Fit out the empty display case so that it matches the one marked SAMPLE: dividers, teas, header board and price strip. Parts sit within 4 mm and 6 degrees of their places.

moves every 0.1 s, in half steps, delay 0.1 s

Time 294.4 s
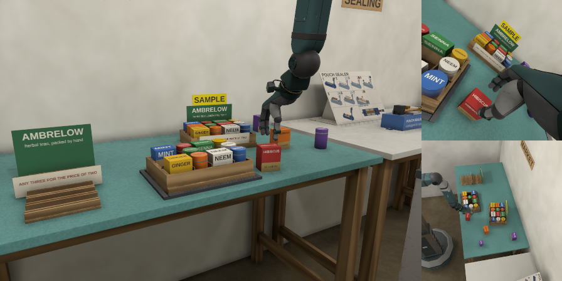C514 R542554479494600499472499596052t515513625i521580625m504580625e565416434

R502500501 B518499479
R500500500
hold
hold
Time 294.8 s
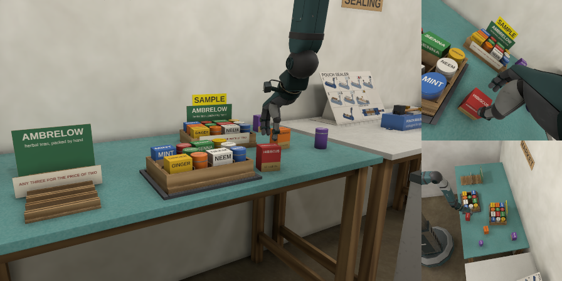C514 R542554479494600499477499597052t515513625i521580625m504580625e562416432

hold
hold
hold
hold
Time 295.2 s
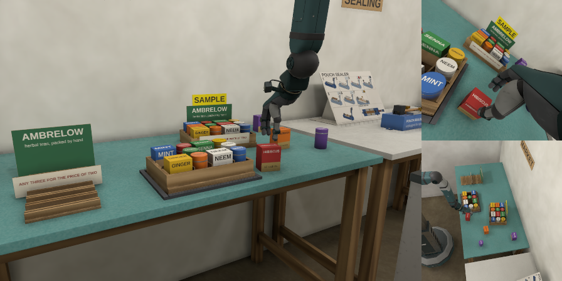C514 R542554479494600499477499597052t515513625i521580625m504580625e562416432

R497520497t500497500i500503500m500503500
R491538495499500502500
R493544497
R498536499
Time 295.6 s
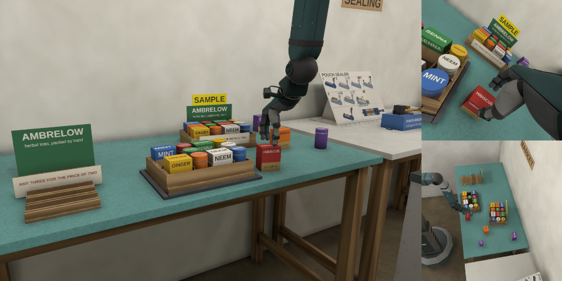C514 R541559479494600499477500597056t515511625i521582625m504582625e561420433

R500520500
R500506500
hold
hold
R500500500t500506500i500495500m500494500
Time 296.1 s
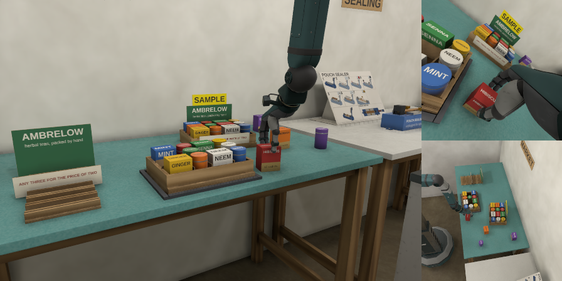C514 R541562479494600499477500597057t515511625i521582625m504583625e561424433

Rt500510500m500490500
Rt500505500i500495500m500495500
Rt500504500i500495500m500495500
Rt500499500i500495500m500501500
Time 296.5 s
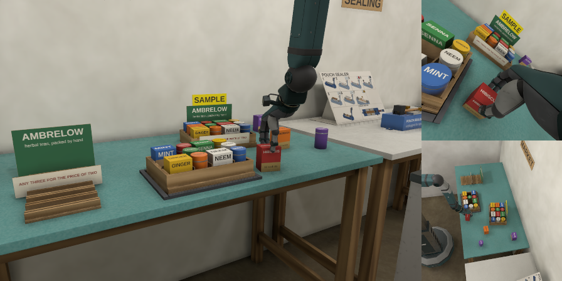C514 R541562479493600499477500597045t515517625i521577625m504576625e561424433

Rt500502499i500499500m500499500
Rt501507499i500499500m500499500
Rt501509498i500498499m500498499
R500496500i500496499
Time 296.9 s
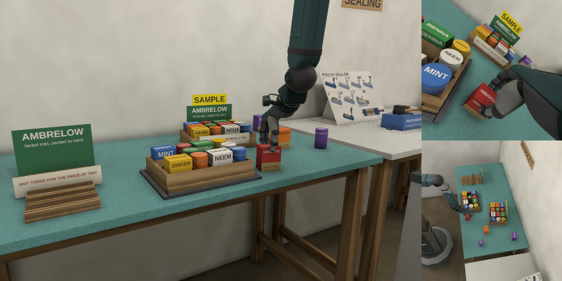C514 R541562479493600499477500597043t515518624i521576625m504576625e561424433

R497478500t500507499i500494499m500496499
R492454501
R471430505500494500500
R449418506500490500500
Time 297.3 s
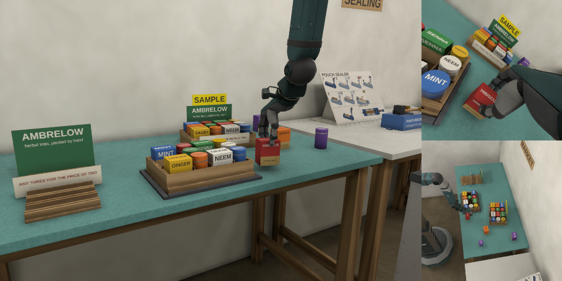C514 R540556479493600499477500597042t515518624i521575625m504575625e561420433

R431418506500486500500
R419426505498486499500
R417448505498486499500
R424470505500486500500
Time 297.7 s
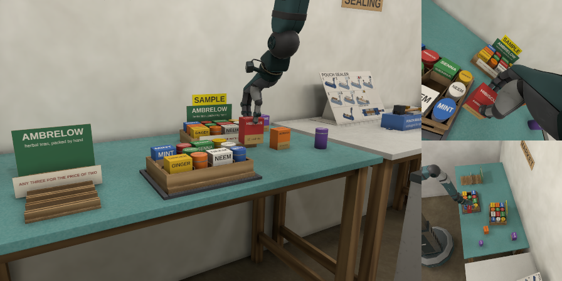C514 R525540480494600498467500594042t515518624i521575625m504575625e555406427

R441490504500490500500
R458500502500494500500
R477504500
R493502499
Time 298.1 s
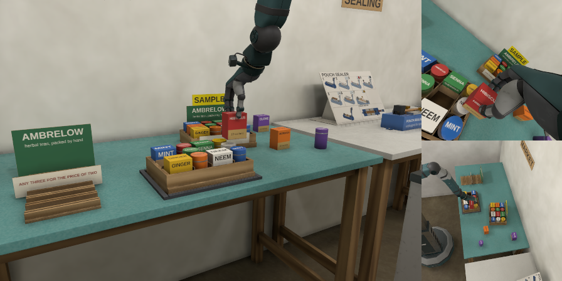C514 R514538481494600497461500592042t515518624i521575625m504575625e550406424

R497500500502500501500
hold
hold
hold
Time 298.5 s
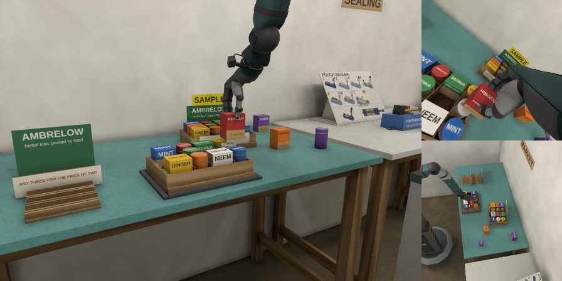C514 R513538481494600498461499592042t515518624i521575625m504575625e549406424

hold
B502500505
B507500518
B513500533
R497498497 B515501539
